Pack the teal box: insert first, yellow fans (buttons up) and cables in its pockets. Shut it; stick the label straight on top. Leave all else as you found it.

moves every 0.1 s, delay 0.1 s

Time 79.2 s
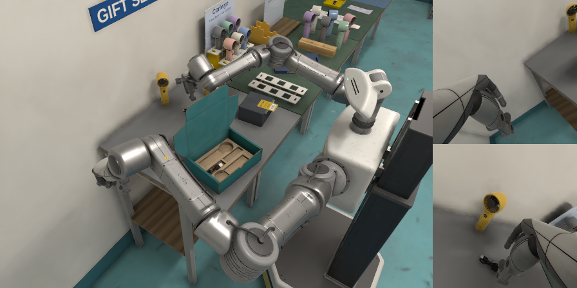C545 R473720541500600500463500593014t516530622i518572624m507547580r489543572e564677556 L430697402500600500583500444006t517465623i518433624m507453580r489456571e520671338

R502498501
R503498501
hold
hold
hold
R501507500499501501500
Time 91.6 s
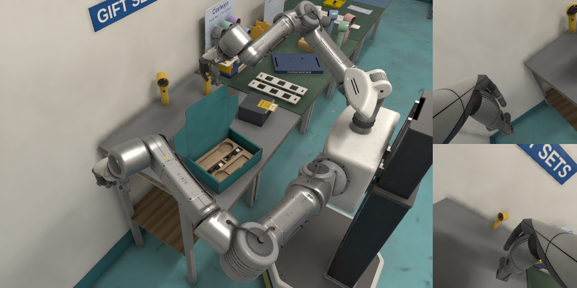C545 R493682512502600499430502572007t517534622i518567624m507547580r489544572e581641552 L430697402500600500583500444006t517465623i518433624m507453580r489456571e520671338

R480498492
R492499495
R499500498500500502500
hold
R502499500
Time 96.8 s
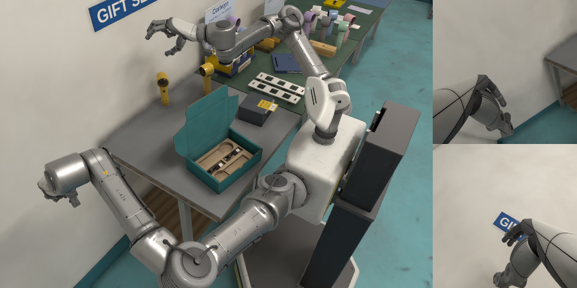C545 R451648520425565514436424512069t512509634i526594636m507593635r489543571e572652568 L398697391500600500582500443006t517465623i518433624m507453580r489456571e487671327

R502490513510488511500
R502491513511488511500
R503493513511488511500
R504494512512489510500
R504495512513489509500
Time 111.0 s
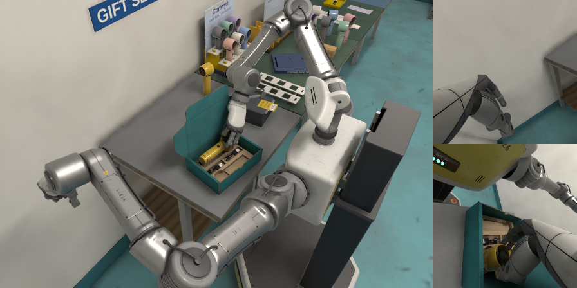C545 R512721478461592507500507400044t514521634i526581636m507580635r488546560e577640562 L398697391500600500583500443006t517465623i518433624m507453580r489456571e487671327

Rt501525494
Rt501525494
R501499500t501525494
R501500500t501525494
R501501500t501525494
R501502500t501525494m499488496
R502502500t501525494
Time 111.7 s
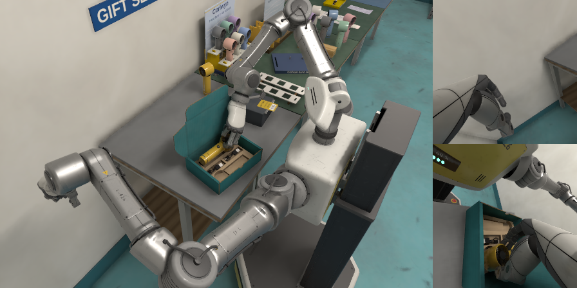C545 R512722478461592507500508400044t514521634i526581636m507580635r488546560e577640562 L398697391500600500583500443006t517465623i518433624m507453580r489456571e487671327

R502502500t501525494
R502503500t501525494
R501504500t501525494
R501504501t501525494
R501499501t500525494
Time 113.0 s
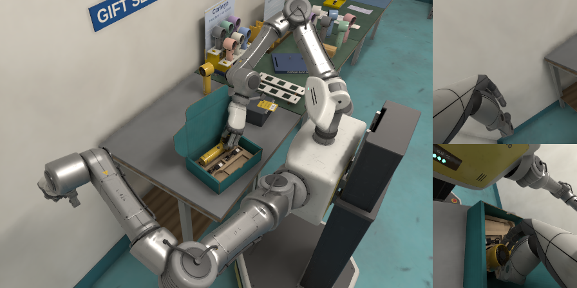C545 R512723477461592507500508400044t514521634i526581636m506580635r488546560e576641562 L398697391500600500583500443006t517465623i518433624m507453580r489456571e487671327

R501503501t500525494
R500504501t500525494
Rt500525494
R501499501t500525494
Rt500525494
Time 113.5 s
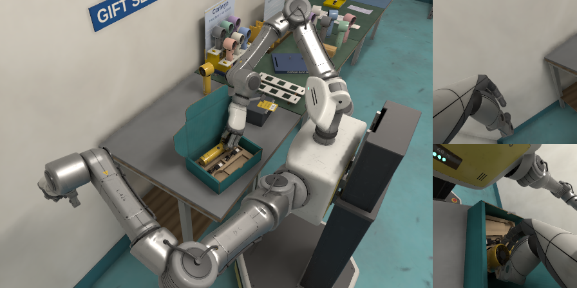C545 R512724477461592508500508400043t514521634i526581636m506580635r488546560e576640562 L398697390500600500583500443006t517465623i518433624m507453580r489456571e487671327

Rt500525494
Rt500525494
Rt499525494
Rt499525494
R501499500t499525494
Rt499525494
Rt499525494
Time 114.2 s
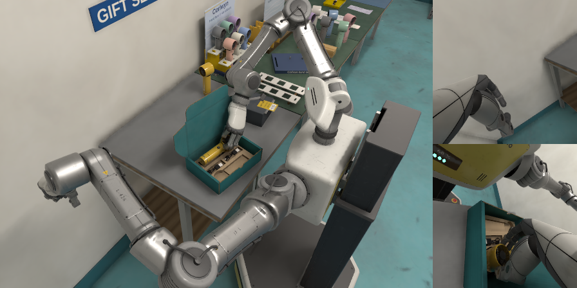C545 R512723477461592507500508400044t514521634i526581636m506580635r488546560e576640562 L398697391500600500582500443006t517465623i518433624m507453580r489456571e487671327

Rt499525494
Rt499525494
Rt499525494
Rt499525494
Rt499525494
Rt499525494
Rt499513498i499493499m500494499
Rt500501500i500499500m500499500
Rt500499500i500501500m500501500
hold
Rt500500499i500501500m500501500
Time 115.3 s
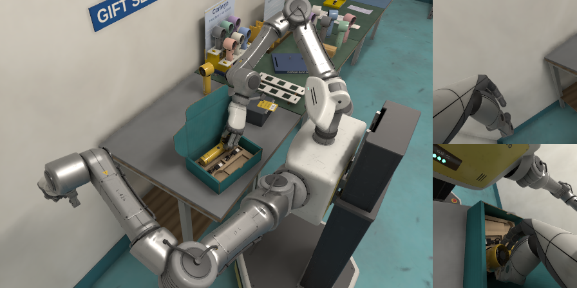C545 R512723477461592507500508400047t513519634i526582636m506582635r488546560e576641562 L398697390500600500583500444006t517465623i518433624m507453580r489456571e487671327

Rt500499500i500501500
Rt499495500i500505500m500504500r500500501
Rm500505500r500498505
Rt500497500r501497507
Ri499500500m500501500r501497507
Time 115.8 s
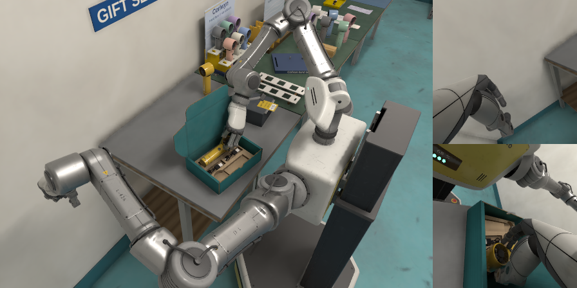C545 R512723477461592507500507400055t513515634i526587636m506586635r488546561e576641562 L398697391500600500583500443006t517465623i518433624m507453580r489456571e487671327

Rr501499506
Ri500499500r500500504
hold
Rr500500501
Rr500500501
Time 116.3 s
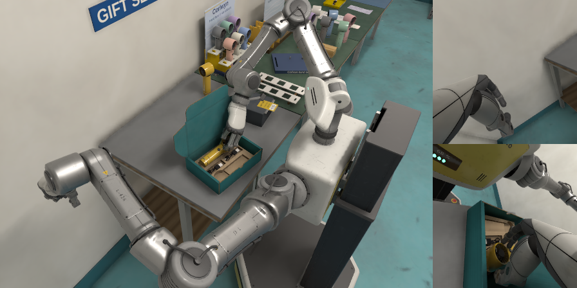C545 R512723477461592507500507400057t513514634i526588636m506587635r489543571e576641562 L398697391500600500583500443006t517465623i518433624m507453580r489456571e487671327

R502501499503500502500
R502504497508500505500
R503506496513501508500
R503507495514501510500
R504507496514501510500
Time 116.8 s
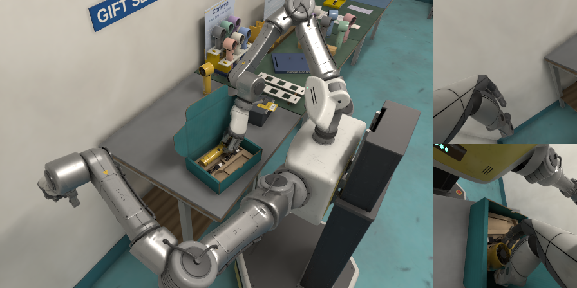C545 R512725476453586519498520402056t513514634i526587636m506586635r489543571e575631553 L398697390500600500583500443006t517465623i518433624m507453580r489456571e487671327

R503508497514501510500
R502505498512501508500m501500501
R503501499
Rt500501501m500499500
hold
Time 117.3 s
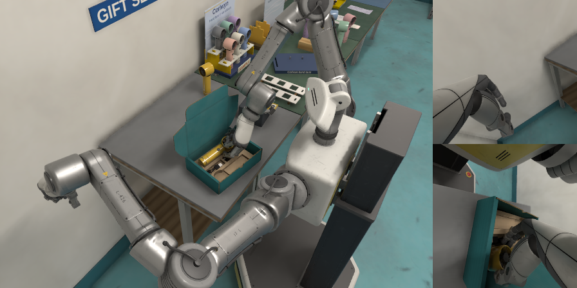C545 R513727476443575534493536407057t513514634i526587636m507587636r489543571e578611519 L398697390500600500583500444006t517465623i518433624m507453580r489456571e487671327

hold
hold
Rt501504500
Rt500507499i500497500m500497499
Rt500508499m500496499r500500498
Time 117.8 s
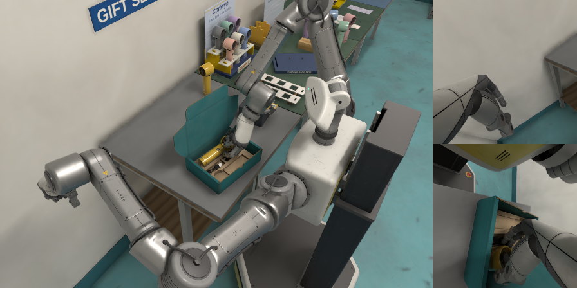C545 R513727476443575533493536407056t513515634i525587636m507587635r489543571e578611519 L398697390500600500583500443006t517465623i518433624m507453580r489456571e487671327

Rt500508499i500496500r500500497
Rt500509499i500495499m500494499r500500497
Rt501510499i500494499r500500497
Rt501512498i500494499m499493499
Rt501513498m499492499r500501498
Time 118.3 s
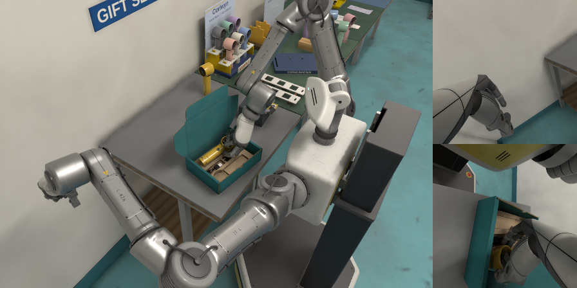C545 R513727476443575533493536407053t513516634i526585635m507586635r489543567e578611519 L398697390500600500583500443006t517465623i518433624m507453580r489456571e487671327

Rt501515498i499495500m499491499r500501498
R500498501t501516498i499495500m499490498r500501498
R500494501t501517498m499489498r500501498
R500490500t501518497i500496499m499487497
R500488500t501517497i500492499m499487497r500501499
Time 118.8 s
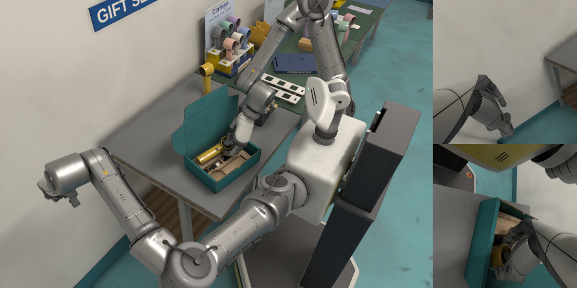C545 R513726476443575534494537407046t514521634i525582635m507584635r489545564e579611521 L398697391500600500583500443006t517465623i518433624m507453580r489456571e487671327

R501491500t501517497i500491499m499486497r500500499
Rt500519496i499490499r500500498
R501498500t501520496
Rt501522495m500486496r500501499
Rt501523495i499490499r500501499
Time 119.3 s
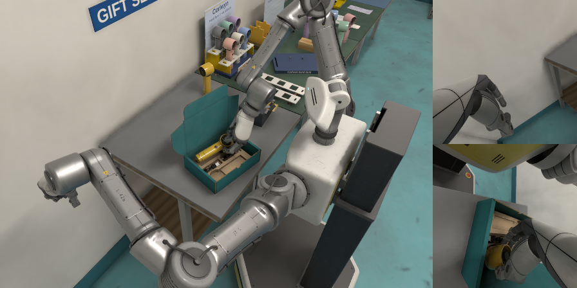C545 R512723476443575534493537407045t514521634i525581635m506583636r489545562e581612524 L398697390500600500582500443006t517465623i518433624m507453580r489456571e487671327

R502498501496498499500t501524494i499489498m500485495
R501496504491495498500t501525494r500500499
R499495508487493497500t501525494
R498494509486492496500t500525494
R499495507487493497500t500525494
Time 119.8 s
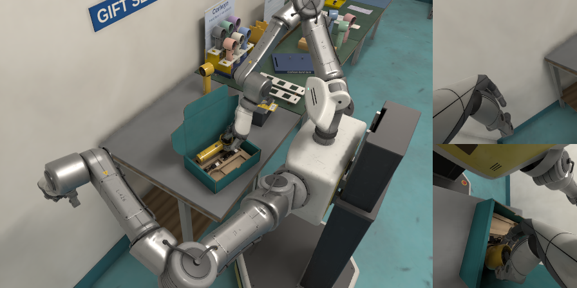C545 R512722477444581519502524403044t514521634i526581635m507583635r489546561e580623545 L398697391500600500583500443006t517465623i518433624m507453580r489456571e487671327

R500498505490495498500t500525494r500501499
R501502502494497499500t500525494
R500505501t500525494
R501504500499500500500t500525494
R501502500t500525494
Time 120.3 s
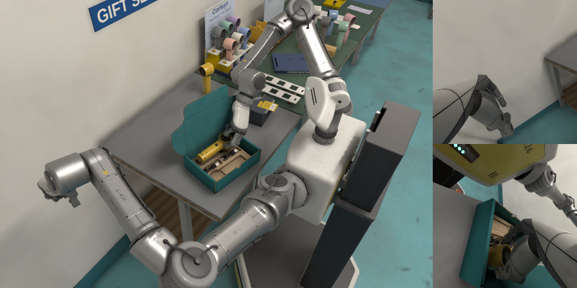C545 R511722478446584505509512401044t514521634i526580635m507583635r489547560e579641564 L398697390500600500583500444006t517465623i518433624m507453580r489456571e487671327

Rt500525494
Rt500525494
Rt500525494
Rt500525494
R502500500t500525494
R502501500t499525494
R501502500t499525494i499490498
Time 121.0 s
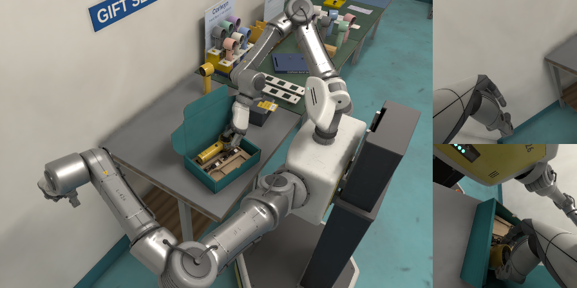C545 R512723478446584505509511401044t514521634i526580635m507583635r489547560e579642564 L398697391500600500583500443006t517465623i518433624m507453580r489456571e487671327

R501503500t499525494
R502503501t499525494
R502504501t499525494m499485495
R501504500t499525494
R501503500t499524494
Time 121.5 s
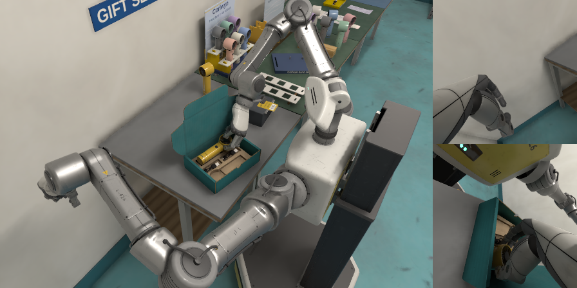C545 R512725478446584505509511401044t514521634i526580635m507583635r489547560e578642564 L398697391500600500583500443006t517465623i518433624m507453580r489456571e487671327

R501498500t499525494
Rt499524494
Rt499524494
Rt499524494
Rt498525494
Rt498525494
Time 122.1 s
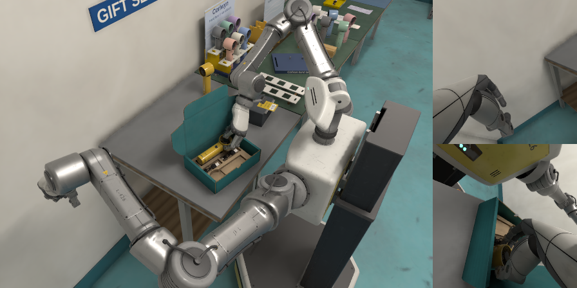C545 R512725478446584505509511401044t514521634i526580635m507583635r489547560e578642564 L398697391500600500582500443006t517465623i518433624m507453580r489456571e487671327

R501500501t498525493
R501501501t498524493
R501502500t498524494
R501503500t498524494
Rt498524494
R501499500t498524494
Rt498524494
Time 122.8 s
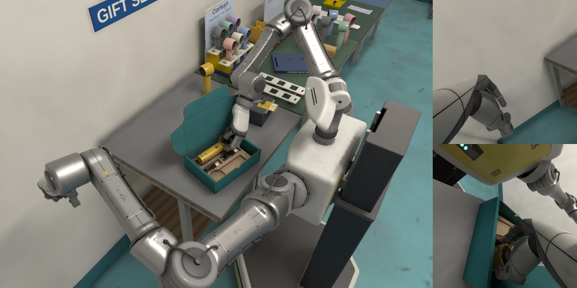C545 R512725478446584505509512401044t514521633i526580635m507583635r489547560e578642564 L398697390500600500583500443006t517465623i518433624m507453580r489456571e487671327

Rt497524494
Rt497524494
Rt497524494
Rt497524494
R501500501t498517497i499493499m500489497
Rt499505499i500498499m500497499
Rt500499500i500501500m500501500
hold
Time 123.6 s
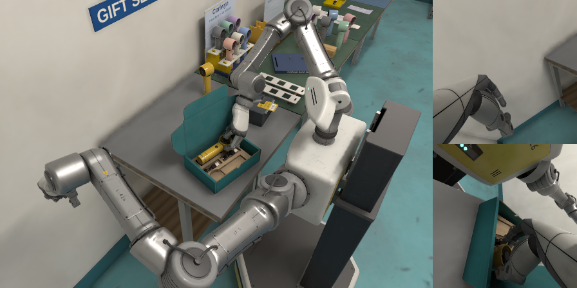C545 R512725478446584505509512401046t514520634i526581635m507583635r489547560e578642564 L398697390500600500583500443006t517465623i518433624m507453580r489456571e487671327

Rt500499500i500501500
Ri500501500m500501500
Rt500497500i500503500m500503500
Rt499496500i500504500m500504500
Rt500497500i500503500
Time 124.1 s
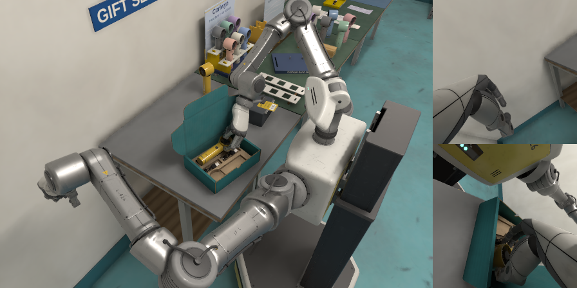C545 R512725479446584505509511401053t513517634i526585635m507588636r489547560e578642564 L398697391500600500582500443006t517465623i518433624m507453580r489456571e487671327

Rm500501500
Rm500498500
Ri499499500
hold
hold
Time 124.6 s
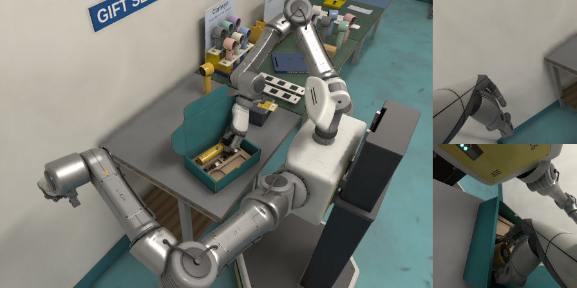C545 R512725479446584505509511401055t513516633i526587635m507587636r489547560e578642564 L398697391500600500583500443006t517465623i518433624m507453580r489456571e487671327

hold
R501501498505504502500i500499500
R502502496509507503500
R502502494511509504500
R502503495511509505500t500499500r500499502
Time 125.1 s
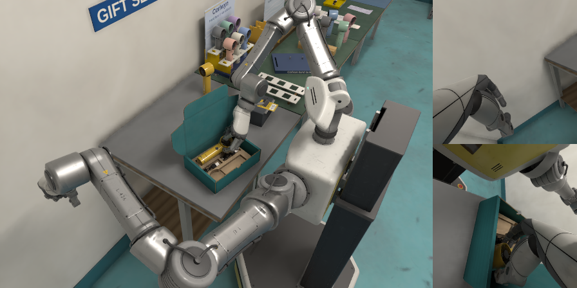C545 R512726478445582515502519402054t513516633i525586635m507587636r489547560e577632555 L398697390500600500583500444006t517465623i518433624m507453580r489456571e487671327

R502503496511509505500i500501500r500497506
R502503497510509504500r500498505
R501501499507506503500r500499504
hold
hold
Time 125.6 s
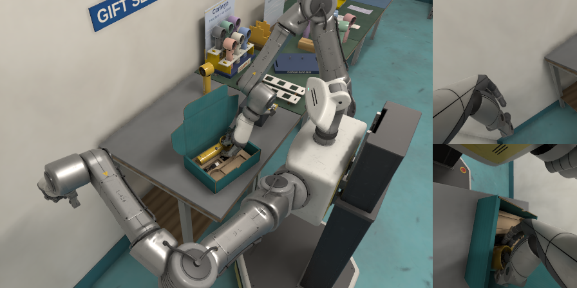C545 R512727477443574536487534407057t513514633i525587635m507587636r489545566e579609513 L398697390500600500583500444006t517465623i518433624m507453580r489456571e487671327

Ri501500500
hold
Rt500503501i501498501r500499505
Rt501506501i500495501
Rt500502500i500499500
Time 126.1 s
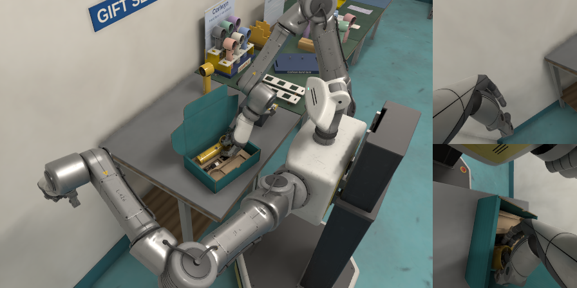C545 R512727477443574535487534407056t513515634i526587636m507587636r489544570e579608512 L398697390500600500583500443006t517465623i518433624m507453580r489456571e487671327

Rt500507499i499496499m500496499r499500500
Rt500507499r500500498
Rt500507499r500500497
Rt500508499
Rt500509499i500495500m499495499r500501497
Rt500510499
Rt501512499i500493500m499493499r500501498
R500496501t501513499r500500498
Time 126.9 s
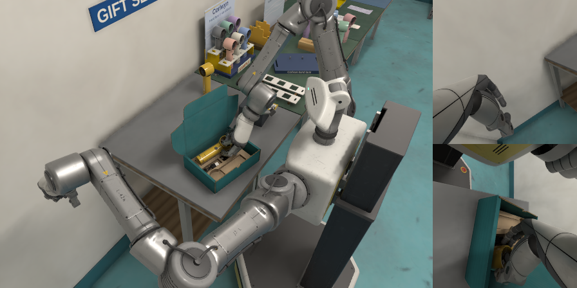C545 R512727477443574535487534407053t513517634i526586636m507587635r489545566e579609512 L398697390500600500583500443006t517465623i518433624m507453580r489456571e487671327

R500491501t501514498i499492499m500492498
R501489501t501515498i499493499m500489498
R502489500t500514498i499492499m500488498r500501499
R502493500t500515497i499491499r500501499
Rt501518496i499490498m499488497r500501498
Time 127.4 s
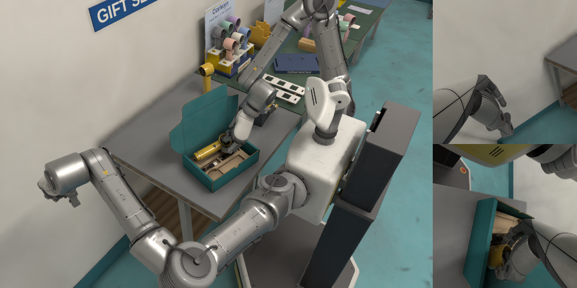C545 R512723477443574535487534407045t514521634i526581635m507584635r489545564e582609518 L398697391500600500582500443006t517465623i518433624m507453580r489456571e487671327

R501499500t501520496m499488497
Rt501521495i499490498
R501498500499499500500t501522495i499490498m500487497r500500499
R500497502495497498500t501523495i499489498
R499495506490494496500t501524494i499488498m499486496r500501499
R498494510488492495500t501525494r500501499
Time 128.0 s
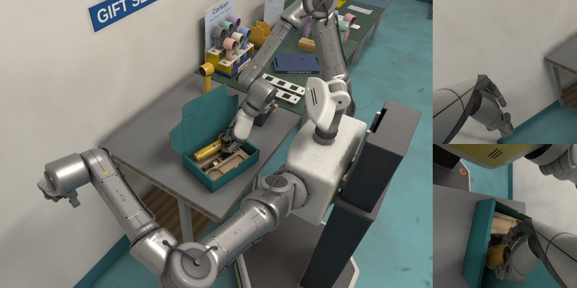C545 R511722477443577530491531405045t514522634i526581635m507583636r489546562e581616535 L398697390500600500583500444006t517465623i518433624m507453580r489456571e487671327

R498495510488493496500t501525494m499485496r500501499
R499498506491495497500t501525494r500500499
R500501502494496498500t501525494
R500504500t501525494
R501505501t501525494
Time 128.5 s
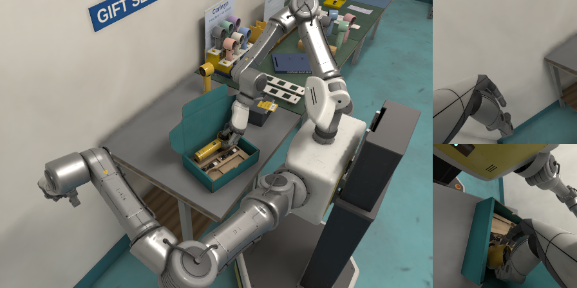C545 R510722480446584512502516401044t514522634i526581635m507583636r489547561e580635559 L398697391500600500582500443006t517465623i518433624m507453580r489456571e487671327

Rt501525494
R502500500t501525494
Rt500525494
Rt500525494
Rt500525494
R501500500t500525494
R501501500t500525494
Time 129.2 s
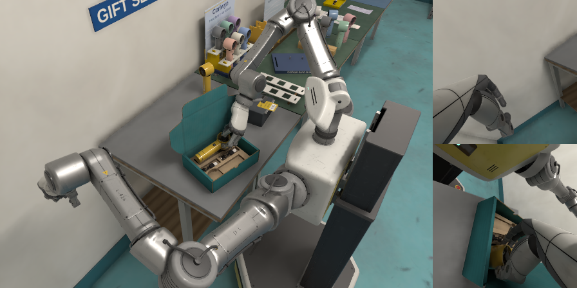C545 R510723480447584511502515401044t514521634i526581635m507583636r489547561e579636559 L398697391500600500582500443006t517465623i518433624m507453580r489456571e487671327

R501502500t500525494
R502502500t500525494
R502502500t500525494
R502504501t500525494
R501505501t500525494
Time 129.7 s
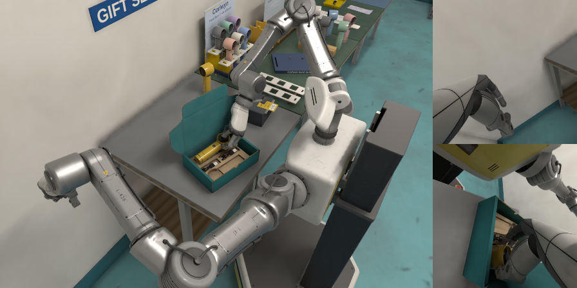C545 R510724480446584511502515401044t514521634i526580635m507583636r489547561e578636559 L398697391500600500583500443006t517465623i518433624m507453580r489456571e487671327

R502498501t500525494
R501498501t500525494m500486496
Rt500525494
Rt499525494
Rt499525494
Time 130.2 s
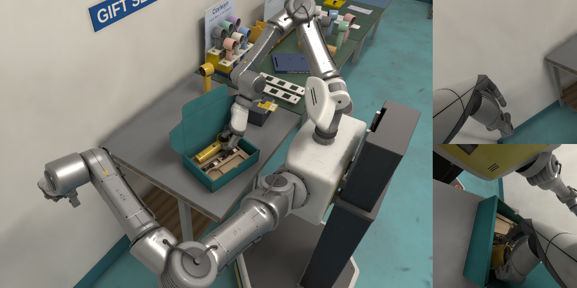C545 R510724480447584512502515401044t514521634i526580635m507583636r489547561e578636559 L398697391500600500583500443006t517465623i518433624m507453580r489456571e487671327

Rt499525494
R502500500t499525494
R502501500t499525494
R502503501t499525494
R501504501t499525494
R501499500t499525494
Rt499525494
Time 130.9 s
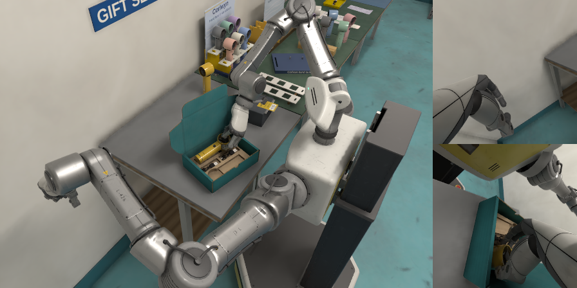C545 R510725480446584512502515401044t514521634i526580635m507583636r489547561e578636559 L398697390500600500583500443006t517465623i518433624m507453580r489456571e487671327

Rt499525494
Rt499525494
R502499501t499525493
Rt499525493
Rt499525493
R501499500t499525494
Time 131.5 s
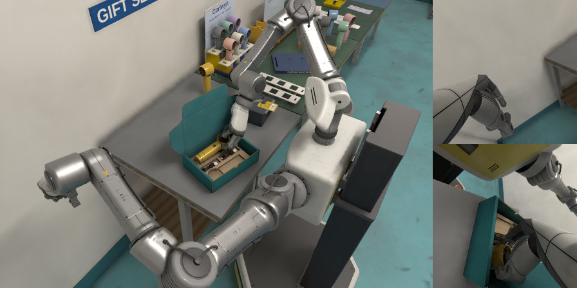C545 R510724480446584511502515401044t514521634i526580635m507583636r489547561e578636559 L398697391500600500583500443006t517465623i518433624m507453580r489456571e487671327

R501496500t499525494
R501493501t499525494
R502491501t499525494i499489498
R502491500t499525494
R501493500t498525494
